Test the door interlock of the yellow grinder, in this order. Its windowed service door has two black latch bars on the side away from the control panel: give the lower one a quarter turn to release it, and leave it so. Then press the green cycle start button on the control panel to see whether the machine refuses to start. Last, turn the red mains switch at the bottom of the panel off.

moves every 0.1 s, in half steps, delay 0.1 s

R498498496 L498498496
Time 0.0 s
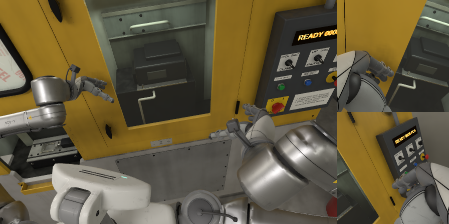C544 R526606349456556570583495555104t509490633i525612635m507613635r489613631e595628281 L428626415569567527548486413104t509510633i525388635m507387635r489387631e325619357

Lt501495501i500497499m500499500
Lt504473505i501484493m500490499r500496499
Lt511435500i503469481m499475495r498487496
Lt517408479i503465474m499463487r495468484
Lt517416465i503474478m498461478r494468482
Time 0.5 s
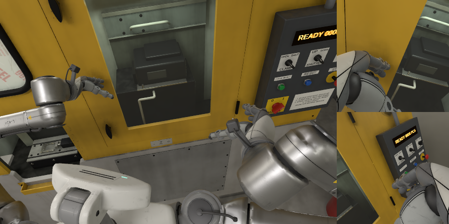C544 R526606349456556570583496555104t509490633i525612635m507613635r489613631e595627281 L428626415569567527548486413083t516466638i527365624m506369633r487377629e325619357

Lt511449469i501487488m499478485r494473479
Lt505481484i502490490m500491492r497490491
L493500507t502494494i500502501m501495496
Lt499505499i496521515m500514507r501513511
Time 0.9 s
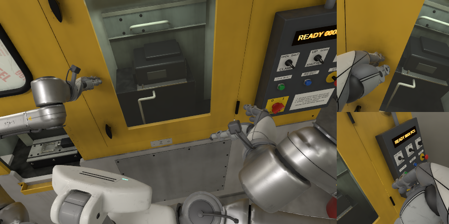C544 R527606348456556570583496555104t509490633i525612635m507613635r489613631e595627281 L429626414569567527548486413033t530399605i526353614m503346621r481346608e325619357

Lt497521497i491555524m501570511r503558522
Lt494542489i492575517m502601477r506598497
Lt494546482i497563506m503582450r507590454
Lm502535452r505548444
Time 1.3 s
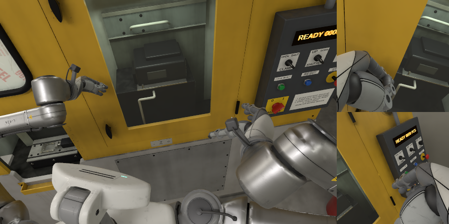C544 R526606349456557570583496555104t509490633i525612635m507613635r489613631e595627281 L428626416569568527548486414000t524433605i516417639m505437617r486431621e325619357

R500498493 Li501515497m501506478
Lt500504497i500508498m500501494
Lt500502499m500500498r500500497
R504502524493500500500t501503501i500497501m500496500r500496500 L500506500506508501500i500505499
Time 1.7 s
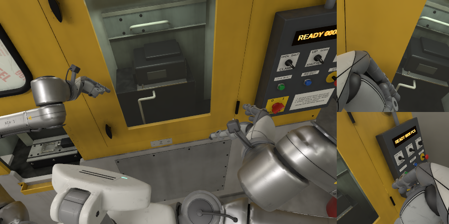C544 R526606348456556570583495555104t509490633i525612635m507613635r489613631e595628281 L428626415568567527548486413000t523451587i518444636m506453581r489457573e325619357

R515506559481502500500t501507501i500493501m500493500r500493500 L505516496516522508500i501504499
R523512588471502501500t502510500i500490500m500490500r500490500 L508524495523532512500
R530518603467502503500t502510500i500490499m500490500r500490500 L509530494528536513500
R537524606471502505500t502509500i500491499m500489500r500490500 L509532494531538515500
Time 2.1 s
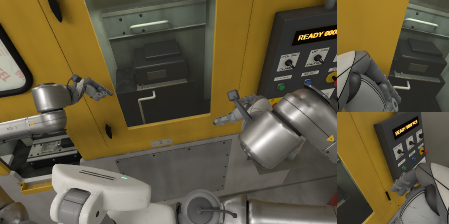C544 R530608363456567560583505555088t510499634i525602636m506604635r489604631e595623287 L430630415568569524533501406000t523452587i519448635m506453580r489457572e323624356

R544528603472500506500t501509500i500491500m500489500r500490500 L510532492533540516500
R548530596477498507500t502510500i500491500m500489500r500489500 L506534490531540515500
R552534594480496509500t502510500i500490500m500489500r500489500 L504536490531538515500
R557540590484496511500t502510500i500489500m500489500r500489500 L499540494535534515500
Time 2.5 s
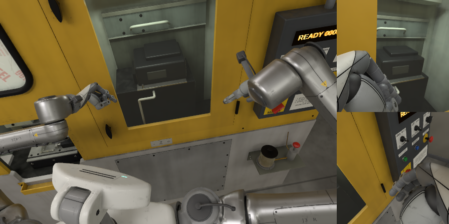C544 R540615385451575544582521554063t512511634i525591635m506590635r489590631e596619297 L432638414566572521503526403000t523452587i519448635m506453580r489457572e318634354

R564544587488496511500t502510500i500489500m500489500r500489500 L493546496537532516500e478552479
R569548581493496515500t502509500i500489500m500490500r500489500 L486554496537530516500e471552470
R573550572498496515500t501509500i500495500m500495500r500495500 L479558496539526517500
R578552563500496514500t500502500i500495500m500496500r500496500 L472562496541520521500
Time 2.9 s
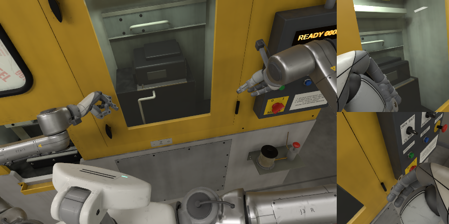C544 R553626404442574534576535555038t514523634i525577635m506576635r489576631e596618301 L430649414561574527476550416000t523452587i519448635m506453580r489457572e312645349

R580556557505498515500t500503500 L464566497542516524500
R584560550509502515500 L457570497542512527500
R587560542514506516500t501512498i499494499m500496499 L453574496542506527500
R590562533517510515500t500502500i500501500m500500499e505516489 L450574497541502528500
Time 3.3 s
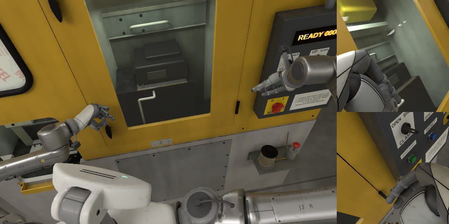C544 R571638416433565535570542558031t515527634i525573635m506574635r489574631e596619300 L421663414550574545457567439000t523452587i519448635m506453580r489457572e307658341

R593562525519512514500i500501500m500501500 L446574499539498532500
R594562516523518512500 L444574503538496533500
R595564510524524510500 L444576507536496532500
R585556504524526508500 L448568508533494530500
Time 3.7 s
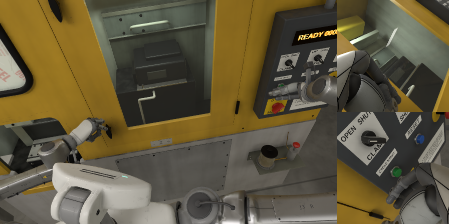C544 R591652423431552550571541557029t515528634i525573635m506574635r489574631e597623297 L409679416532567567441569459000t523452587i519448635m506453580r489457572e303673329

R569546499520524506500 L455556507526494526500
R545530495514518504500 L471536505515496517500
R519512496 L487514501507498507500
R504500498503504499500
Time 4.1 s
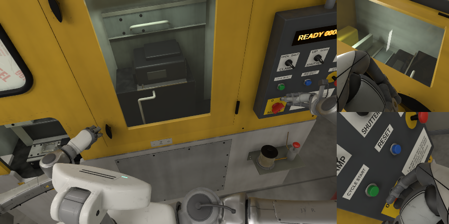C544 R604660424436542564577538551029t515528634i525573635m506574635r489574631e598627293 L401689418519559578431565468000t523452587i519448634m506453580r489457572e303684320

hold
hold
hold
L498498496
R496494495 L496496495
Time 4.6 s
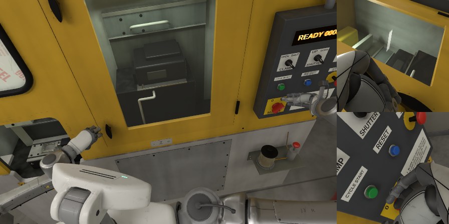C544 R604660424437542565578537551029t515528634i525573635m506574635r489574631e597627292 L401689418519559579431565468000t523452587i519448634m506453580r489457572e303684320

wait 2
R497496498
hold
L498498499
L496498518
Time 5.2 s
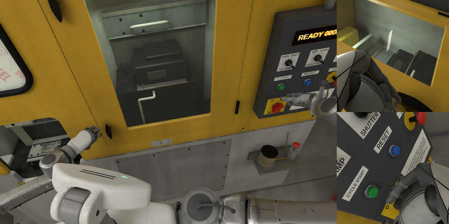C544 R604660424437542565578537551029t515528634i525573635m506574635r489574631e597627292 L401689417519559579431565468000t523452587i519448634m506453580r489457572e303684320

L492500542e508496529
L494500551499502497500
L497498543
L508496524500500500500
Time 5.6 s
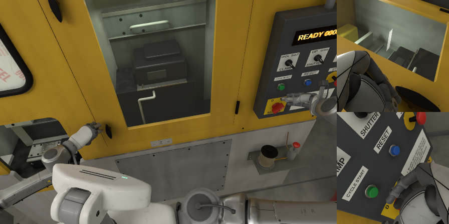C544 R604660424437542565578537551029t515528634i525573635m506574635r489574631e597627292 L400689425520559578431565469000t523452587i519448634m506453580r489457572e304684324

L521494508
L528494501
L532496501
L537504502i499495502
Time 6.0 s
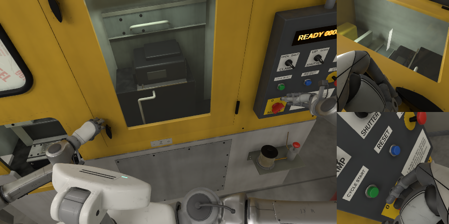C544 R604660424437542565578537551029t515528634i525573635m506574635r489574631e597627292 L403688429520559578431565468000t522452587i519453633m506453580r489457572e307683330

L538510503i499494502
R500500500 L534514502i499494502
L528518501i499495502
L517520499
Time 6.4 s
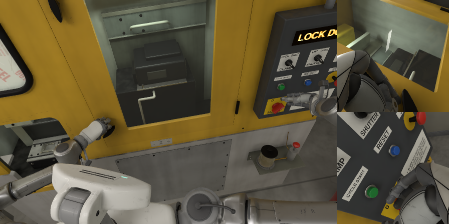C544 R604660424437542565578537551029t515528634i525573635m506574635r489574631e597627292 L411690430520559578431565469000t522452587i519449634m506453580r489457572e310686335

R498496496 L508522498
L504516498
Li500499500
hold
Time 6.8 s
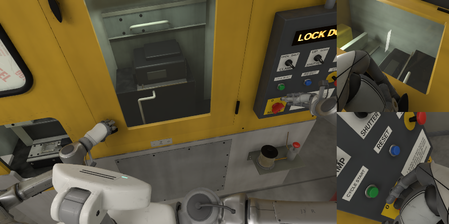C544 R604660424437542565578537551029t515528634i525573635m506574635r489574631e597627292 L414694430520559578431565469000t522452587i518445636m506453580r489457572e313691337

L498500499i499500500
R497496498 Li500503500
R494498513 L498492496
R493500533 L498484492i500502499
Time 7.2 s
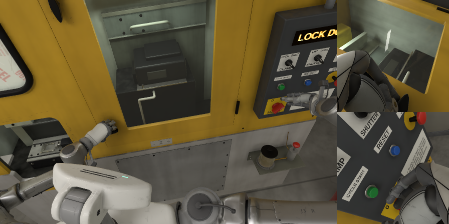C544 R604660424437542565578537551029t515528634i525573635m506574635r489574631e597627292 L414694431520559578431565468000t522452587i518444636m506453580r489457572e313691337

R493500541 L501484484i500501500
R494500536 L501488472e492486495
R494498525 L504490455e490490489
R494496517 L508494441e491498485
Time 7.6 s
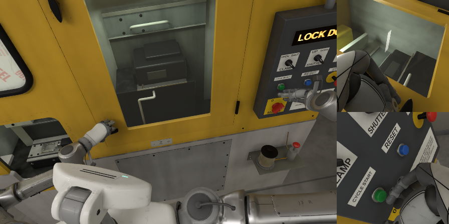C544 R603660432437542565577537551029t515528634i525573635m506574635r489574631e598626300 L414692428520559578431565468000t522452587i519448634m506453580r489457572e312688336

R494496513 L526494429504508498500e498514485
R495496511 L548490424507516497500
R497496508i501502501 L540492447507514497500
L515498479
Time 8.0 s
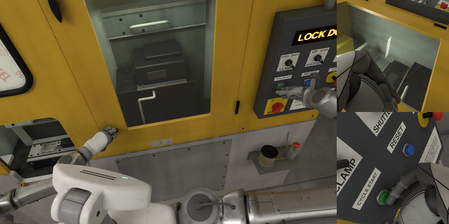C544 R602660435437542565578537551028t515528634i524572635m506574635r489574631e598626303 L421690413525557579430567474000t522452587i518448635m506453580r489457572e311691333

hold
Ri502506501 L498498499500502500500
Ri502507501
R494496501 L499500497
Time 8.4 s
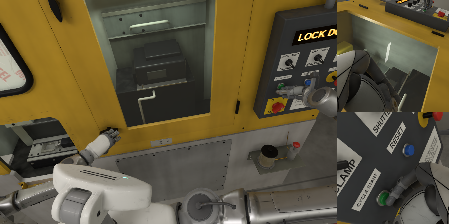C544 R603660435437542565578537551028t515528634i524570635m506574635r489574631e598625304 L423689411528555578430568477000t522452587i518448635m506453580r489457572e311692333

R498496480i502508502 L520498472503508499500
R502498452i502508502 L546494442508518498500
R505508435507510507500i502507502 L540492447508516498500
R506522433517522518500i500499500 L517494473
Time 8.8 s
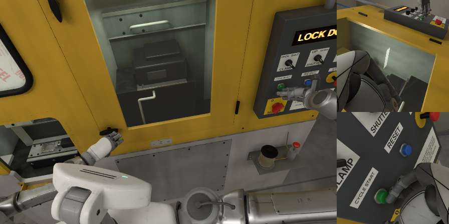C544 R603660432437542565578537551031t515528634i526577636m506574635r489574631e598626299 L428689405533553578429568483000t522452587i518448635m506453580r489457572e313695333

R504534437522532525500i499496499
R500540439522536528500
R500542448520538529500
R499544457517540529500i499499500
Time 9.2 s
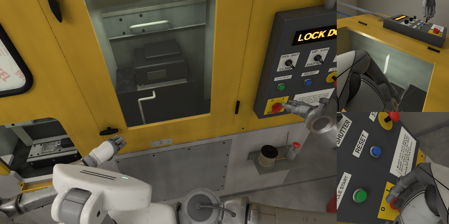C544 R605667419448522583581544539030t515528634i525575636m506574635r489574631e596630283 L431688402536552578429569487000t522452587i518448635m506453580r489457572e313696333

R500548477512542529500
R503550502505542527500
R505560536498538522500
R509570565493534522500
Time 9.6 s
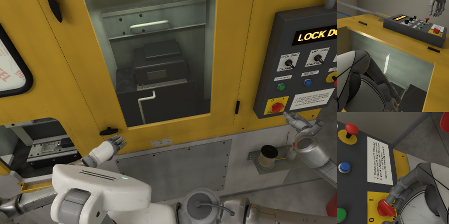C544 R606676414474505596579558518030t515528634i525574636m506574635r489574631e595626283 L431688402536552578429569487000t522452587i518448635m506453580r489457572e313696333

R509564572493526519500
R507548561493518515500
R500524552496510507500
R494506548
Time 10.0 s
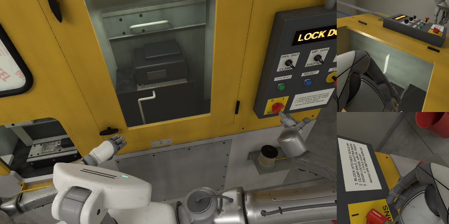C544 R610690428492507599572569501030t515528634i524574636m506574635r489574631e598624306 L431689402536552578429569487000t522452587i518448635m506453580r489457572e313696333

R491498541
R491496532
R494496520
hold
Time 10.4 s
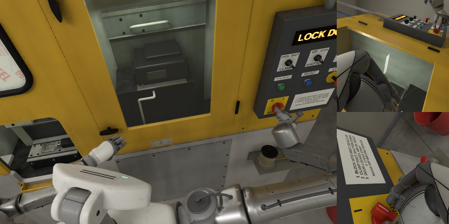C544 R609691437493508599572570499030t515528634i524574636m506574635r489574631e598625315 L431689402535552578429569487000t522452587i518448635m506453580r489457572e313696333

hold
hold
Rt500501500i500499500m500499500r500499500
Rt501504500i500495500m500496500r500495500
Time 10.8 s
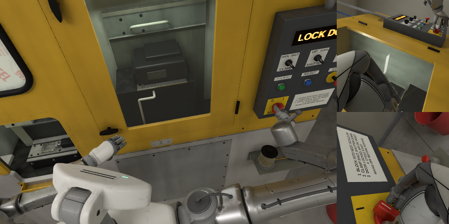C544 R608691438493508599572570499030t515528634i524574636m506574635r489574631e598625316 L431688402536552578429569487000t522452587i518448635m506453580r489457572e313696333

Ri500495500m500495500r500495500
Rt501504500i500494500m500495500r500495500
Rt501504500i500494500m500495500r500495500
Ri500494500m500495500r500495500
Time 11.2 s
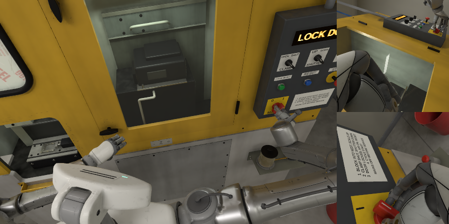C544 R608691439493508599572570499021t516532634i524568636m506569635r489569631e598625316 L431689402536552578429569487000t522452587i518448635m506453580r489457572e313696333

Rt501503500i500494500m500495500r500495500
Rt501504500i500499499m500495500r500495500
Ri500500499m500499500r500499500
Rt501508498i499493498m500498499r500498499
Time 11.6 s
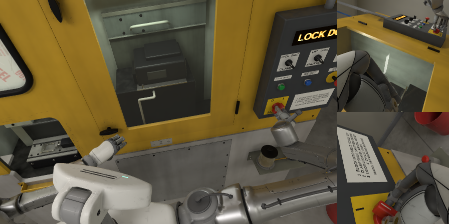C544 R609691438493508599572570499012t516535634i525564636m506563636r489563632e598625316 L431688402536552578429569487000t522452587i518448635m506453580r489457572e313696333

Rt502519493i498486496m500494497r500496498
R498496499t503529487i497480492m499490495r500494498
R498496499501500498500t503529487i497480492r500494498
R497496498504500479500t503530487m499490496
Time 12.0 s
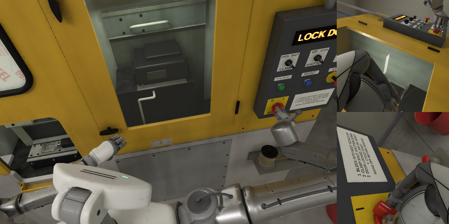C544 R609691439493508599572570499009t516538634i524562635m506563635r489563632e598625316 L431689402536552578429569487000t522452587i518448635m506453580r489457572e313696333

R497498498505500454500t503529487i498480492m500490496
R497498498508500434500t503529487i498479491
R497498498511500422500t503529487i497478491m500492496
R498498499513500416500t503529487
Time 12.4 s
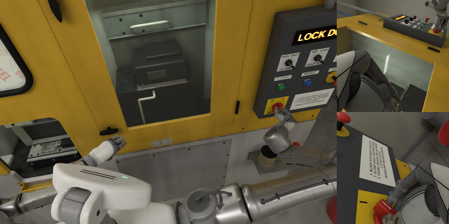C544 R608691438496506600592539501008t517538634i525563636m506562635r489560631e598627321 L431688402536552578429569487000t522452587i518448635m506453580r489457572e313696333

R498500499514500414500t503529487
R498502499512500413500t502529487i500477490r500499500
R498502499513500411500t502529487r500498500
R499502497513500416500t502529488i502476490
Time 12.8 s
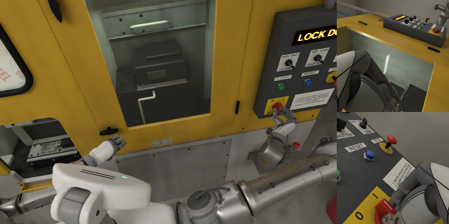C544 R608691438497498600597476502008t517538634i518564636m505561635r489558630e598635334 L431688402536552578429569487000t522452587i518448635m506453580r489457572e313696333

R501502498510500419500t501529487m501493497
R501502498510500428500t501529487r500498499
R501502498509502437500t501529487e495542523
R501500498507502450500t501529487i500477490
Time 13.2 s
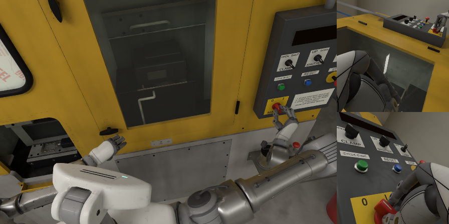C544 R608691438494493600569428499009t517538634i522564636m507561635r489558630e596644344 L431688402536552578429569487000t522452587i518448635m506453580r489457572e313696333

R501500498506500464500t500529487
R498500499504500479500t501529487i497479491
Rt501530487i493480492
Rt501530487i493479491m499494497
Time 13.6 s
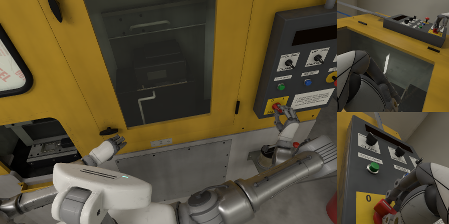C544 R608691438492490599552415495009t516538634i527565637m507561635r489557630e595649346 L431688402536552578429569487000t522452587i518448635m506453580r489457572e313696333

R501500498499500497500t501529488i496476490
Rt501529488
Rt500525490i495479492m500494497
R498498496499500506500t500511496i494490496m500498499r500499500
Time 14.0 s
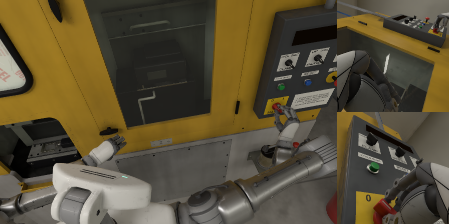C544 R609691438492490599552415496010t516537634i531565637m506561635r489557630e595650346 L431688402536552578429569487000t522452587i518448635m506453580r489457572e313696333

R498498496497502517500t500501500i498500500m500501500r500501500
R501498494496502514500t500499500i499501500
R501498491i499501500m500501500r500500499
R501498484t500500499i499501500r500500499
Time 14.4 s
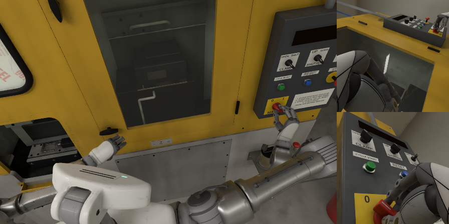C544 R608691438494492599559419497013t516535634i526566637m506563635r489560631e596648345 L431689402536552578429569487000t522452587i518448635m506453580r489457572e313696333

R502498475t500499500i500503500m500502500r500501499
R504496460t499495500i499506500m500506500r500505500
R507496448t499492500i499507499m500510500r500511501
R511504434499500502500t498490500i499508499m500511500r500511501
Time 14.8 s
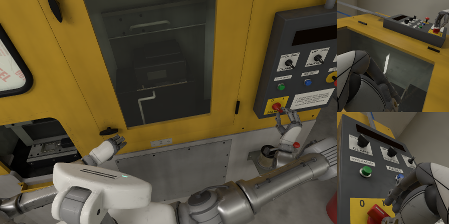C544 R609691432494492599559419497020t516532634i526571637m506567635r488563630e597646342 L431689402536552578429569487000t522452587i518448635m506453580r489457572e313696333

R518512422495500504500t498489500i500509499m500511500r500511501
R524516413492500505500t498489500i500510499m500511500r500512501
R524516413493502503500t498489500i500510500m500511500r500512500
R513510442496502502500t498489500i500510500m500511500r500513500
